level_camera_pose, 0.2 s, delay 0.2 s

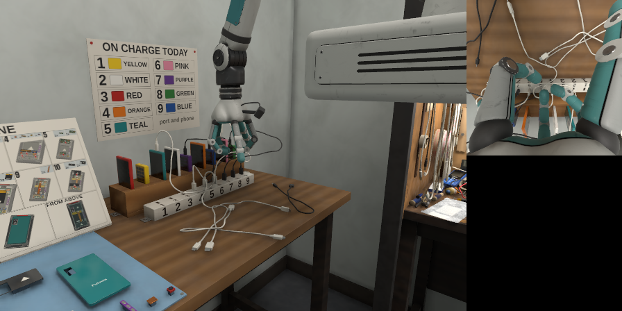R -6 192 831, 1 100 -1, -99 1 12, 22, tips 0 -21 132, 113 -37 129, 11 16 132, -10 14 132, -113 -37 129. Base. Camera 354, 0 23 97, 100 1 0
R499548458501600499401501512022t500500500i500500500m500500500r500500500l500500500 B500500500

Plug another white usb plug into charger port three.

R499566458501600500401501512012t500507496i495502505m496495496r504495496l505502505
